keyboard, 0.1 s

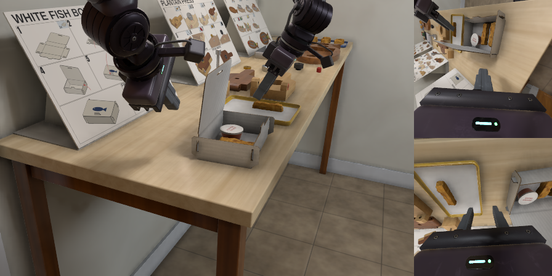R 140 259 884, -43 89 18, -38 0 -93, 44. L -57 209 630, 28 70 65, -18 71 -68, 0. Base. Camera 342, 1 40 92, 100 -2 0

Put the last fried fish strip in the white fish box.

R> d10 f3 w21
